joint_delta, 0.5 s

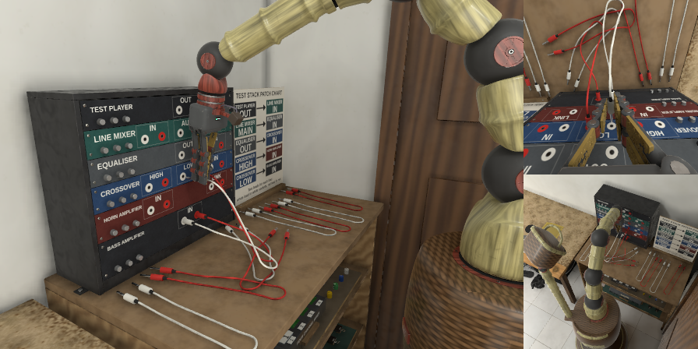R joints 8 17 21 79 -4 52 15, 702 -102 222, 17 -7 -98, 36 93 -1, 13. Torso joints 139. Base. Camera 396 724 461, 18 -95 -27, -98 -18 0

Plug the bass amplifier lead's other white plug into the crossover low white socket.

R504525491471501511494488 B500500500
